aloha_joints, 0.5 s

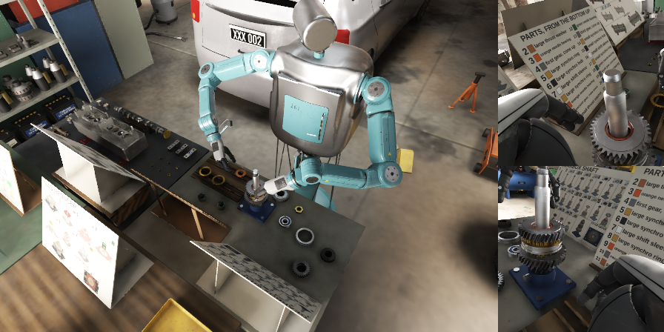R joints 25 68 -46 114 87 -35 10, 385 -212 115, -23 47 -85, 91 42 -1, 32, tips 15 14 124, 15 79 125, 6 43 74. L joints 49 32 -51 105 63 -63 28, 458 32 183, -25 -37 -89, -83 56 0, 94, tips 16 7 124, 23 -101 126, 6 -102 125. Torso joints 348. Base. Camera 1075 396 1105, -54 -40 -74, -56 83 -4
[0.850, 0.554, -0.886, 1.839, 1.091, -1.107, 0.493, 0.98, 0.016, 0.007, 0.124, 0.023, -0.101, 0.126, 0.006, -0.102, 0.125, 0.438, 1.187, -0.806, 1.988, 1.514, -0.612, 0.166, 0.33, 0.015, 0.014, 0.124, 0.015, 0.079, 0.125, 0.006, 0.043, 0.074, 0.348, 0.000, 0.000, 0.000]

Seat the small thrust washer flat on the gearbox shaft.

[0.634, 0.840, -0.849, 2.054, 1.295, -1.005, 0.211, 0.98, 0.016, 0.008, 0.124, 0.023, -0.103, 0.125, 0.006, -0.103, 0.125, 0.503, 1.078, -0.791, 1.773, 1.842, -0.943, -0.435, 0.33, 0.015, 0.014, 0.125, 0.015, 0.079, 0.125, 0.006, 0.044, 0.074, 0.348, 0.000, 0.000, 0.000]
